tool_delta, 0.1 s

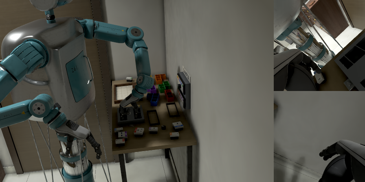R -241 605 795, 0 100 0, 98 0 -21, 96, tips 15 -12 123, 21 106 124, 4 106 125. L -106 759 1285, 3 100 0, 100 -3 8, 34, tips 15 -13 124, 16 -81 126, 6 -44 74. Base. Camera 841, -4 43 90, 100 8 0

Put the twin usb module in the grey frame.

R500500500 L450478499500499500501t500500501i500500500m500500500
